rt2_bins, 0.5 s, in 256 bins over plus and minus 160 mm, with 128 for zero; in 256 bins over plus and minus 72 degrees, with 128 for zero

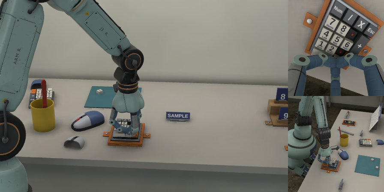R 254 -285 832, 1 0 -100, 2 -100 0, 0, tips 0 -6 131, 5 4 131, -6 2 131. Base. Camera -994 -470 1592, 89 10 -45, 11 -99 0

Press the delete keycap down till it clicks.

0 128 128 145 128 128 128 215 128 128 128 128 128 129 128 129 129 128 128 128
